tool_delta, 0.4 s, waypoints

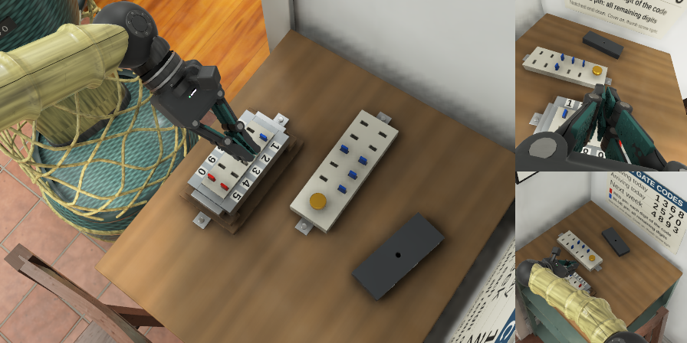R -108 738 323, 59 68 -44, -61 0 -80, 3. Camera 858, -11 93 36, 99 11 0

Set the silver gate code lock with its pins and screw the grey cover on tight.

R496501503499499500497
